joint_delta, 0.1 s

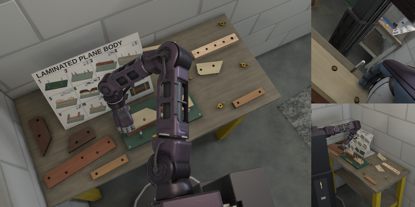R joints 53 112 -91 111 128 -68 -126, 164 -402 108, 0 0 -100, -26 96 0, 36, tips 12 15 104, 18 63 105, 3 63 105, -10 64 102, -23 66 92. Torso joints 726. Base. Camera 131 -69 1177, -8 -34 -94, -98 18 1

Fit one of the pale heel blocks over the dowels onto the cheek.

R493463459469500539473501t501500500i500500500m500500500r500500500l500500500 B500500500
